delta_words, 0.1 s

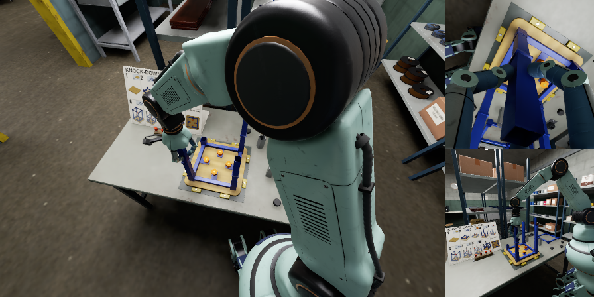R -149 534 324, 0 100 -1, 22 1 97, 20, tips 0 -16 145, 17 9 146, -17 9 146. Base. Camera 783, 0 84 55, 100 0 0

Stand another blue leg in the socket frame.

R right 1 down 16 tipaway 0 close 15t500508496i484494492m517495492 B500500500
